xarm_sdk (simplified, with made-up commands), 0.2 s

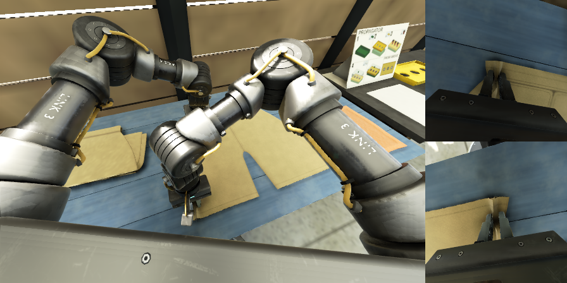R 242 76 815, -12 -6 -99, -42 91 0, 14. L 650 136 818, 38 18 -90, 42 -91 -1, 14. Base. Head 5 52. Camera 124 7 1312, 61 5 -79, 9 -100 0
right.set_servo_cartesian([242.0, 76.2, 815.4, -180.0, -7.9, -155.2])
right.set_gripper_position(110)
left.set_servo_cartesian([650.1, 136.5, 818.1, -179.5, -25.2, 24.6])
left.set_gripper_position(110)
base.move(0.0, 0.0, 0.0)
head.move(5.0, 52.0)

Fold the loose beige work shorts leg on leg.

right.set_servo_cartesian([243.5, 72.4, 812.2, -180.0, -7.9, -155.2])
right.set_gripper_position(72)
left.set_servo_cartesian([652.4, 134.8, 814.9, -179.6, -25.1, 24.7])
left.set_gripper_position(72)
